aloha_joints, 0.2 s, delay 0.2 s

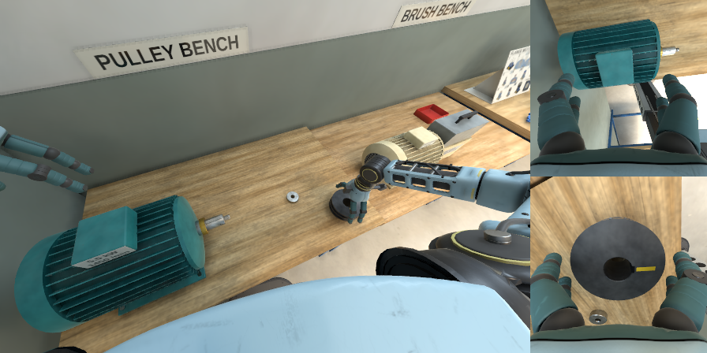R joints 40 82 -77 104 73 -56 -143, 351 -420 880, 0 0 -100, -98 19 0, 112, tips 19 -79 123, 19 77 124, -19 78 124, -19 -78 124. L joints -5 118 28 118 -55 95 -52, 362 307 1279, 0 0 -100, 0 -100 0, 112, tips 19 66 131, 19 -66 131, -19 -66 131, -19 66 131. Torso joints 834. Base. Head -14 55. Camera 122 -18 1523, 55 -14 -82, -25 -97 0
[-0.081, 2.056, 0.485, 2.058, -0.962, 1.652, -0.915, 1.00, 0.019, 0.066, 0.131, 0.019, -0.066, 0.131, -0.019, -0.066, 0.131, -0.019, 0.066, 0.131, 0.696, 1.439, -1.348, 1.820, 1.266, -0.984, -2.492, 1.00, 0.019, -0.079, 0.123, 0.019, 0.077, 0.124, -0.019, 0.078, 0.124, -0.019, -0.078, 0.124, 0.834, 0.000, 0.000, 0.000, -0.250, 0.960]

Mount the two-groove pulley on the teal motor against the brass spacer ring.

[-0.081, 2.055, 0.484, 2.059, -0.962, 1.652, -0.915, 1.00, 0.019, 0.066, 0.131, 0.019, -0.066, 0.131, -0.019, -0.066, 0.131, -0.019, 0.066, 0.131, 0.707, 1.463, -1.336, 1.849, 1.278, -1.005, -2.492, 1.00, 0.018, -0.077, 0.124, 0.019, 0.077, 0.124, -0.019, 0.078, 0.124, -0.019, -0.077, 0.123, 0.834, 0.000, 0.000, 0.000, -0.249, 0.960]
